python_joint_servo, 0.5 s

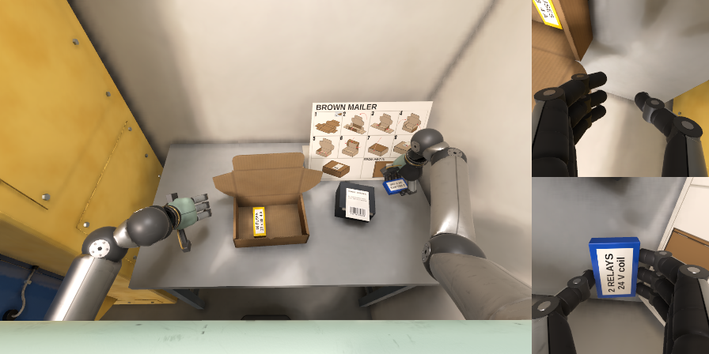R joints 30 19 16 59 -43 -85 4, 610 -477 924, 7 -12 -99, 96 26 4, 45, tips 0 -37 144, 23 27 146, 0 26 146, -23 24 146. L joints -15 25 -3 129 -44 -64 -14, 468 209 1011, 61 -11 -78, -11 97 -22, 33, tips 0 27 145, 23 -24 146, 0 -24 146, -23 -25 147. Torso joints 926. Base. Head 0 54. Camera 127 -1 1643, 58 0 -81, 0 -100 0
right.servo_j([0.527, 0.339, 0.279, 1.021, -0.745, -1.488, 0.078])
right.gripper.move(0.045)
right.move_thumb(0.000, -0.037, 0.144)
right.move_index(0.023, 0.027, 0.146)
right.move_middle(0.000, 0.026, 0.146)
right.move_ring(-0.023, 0.024, 0.146)
left.servo_j([-0.261, 0.434, -0.061, 2.259, -0.763, -1.118, -0.237])
left.gripper.move(0.033)
left.move_thumb(0.000, 0.027, 0.145)
left.move_index(0.023, -0.024, 0.146)
left.move_middle(0.000, -0.024, 0.146)
left.move_ring(-0.023, -0.025, 0.147)
torso.move(0.926)
base.move(0.000, 0.000, 0.000)
head.move(-0.002, 0.949)

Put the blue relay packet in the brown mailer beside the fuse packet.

right.servo_j([0.410, 0.520, -0.207, 1.416, -0.611, -1.527, 0.229])
right.gripper.move(0.030)
right.move_thumb(0.000, -0.024, 0.142)
right.move_index(0.023, 0.021, 0.145)
right.move_middle(0.000, 0.019, 0.145)
right.move_ring(-0.023, 0.018, 0.145)
left.move_middle(0.000, -0.023, 0.146)
head.move(-0.004, 0.950)
